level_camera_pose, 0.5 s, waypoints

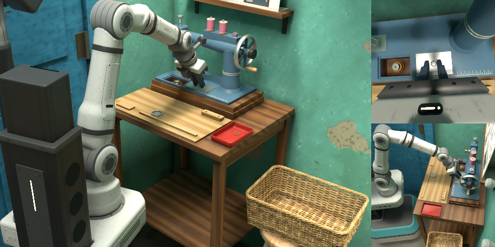R 57 719 1705, 32 86 39, 77 1 -64, 20. Base. Camera 793, 0 46 89, 100 -1 0
R514680676532586539577501436020 B500500500

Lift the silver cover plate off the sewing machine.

R514678676532586539577500436048
